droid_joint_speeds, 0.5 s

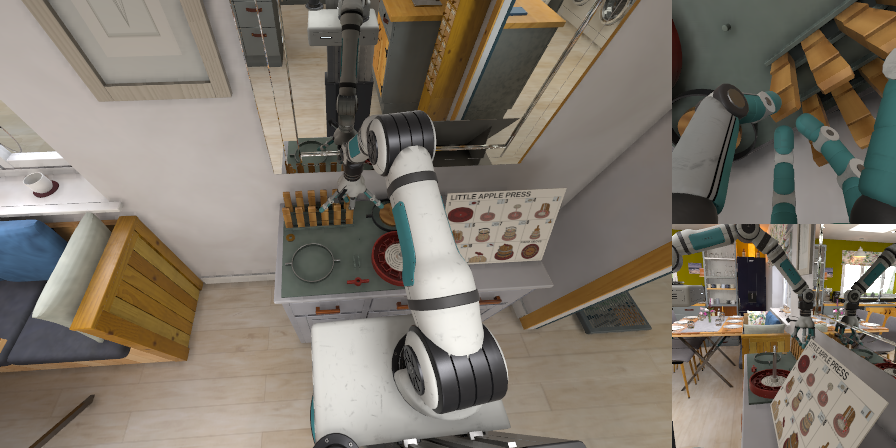R joints -6 61 78 0 41 7, 680 63 151, 0 0 -100, 100 -2 0, 21, tips 0 -17 147, 112 -37 130, 11 15 147, -11 15 147, -112 -36 130. Torso joints 929. Base. Camera 14 181 1017, 55 -5 -83, -9 -100 0

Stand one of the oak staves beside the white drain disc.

[0.00, 0.07, -0.04, 0.00, -0.03, 0.01, 1.00, 0.000, 0.008, 0.001, 0.000, 0.000, 0.000, -0.010, -0.013, 0.001, 0.006, -0.007, -0.001, 0.000, 0.000, 0.000, 0.000, 0.000, 0.000, 0.000]
